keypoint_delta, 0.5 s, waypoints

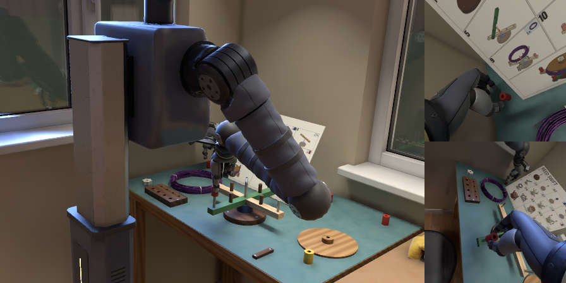R 30 525 1307, -4 100 -1, -3 1 100, 8, tips 15 30 124, 15 60 125, 7 45 63, -10 42 56, -22 42 51. L 13 599 1844, -10 99 10, -67 0 -74, 19, tips 15 -23 125, 15 -71 126, 6 -43 75, -10 -40 66, -21 -39 59. Base. Camera 658, 1 28 96, 100 -4 0

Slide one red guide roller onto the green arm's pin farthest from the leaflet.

R499520500500499509500499494t501511497i502488496m500500500r500500500l501499500 L500500500500500500500500500t500500500i500500500m500500499r500500499l500500500 B500500500
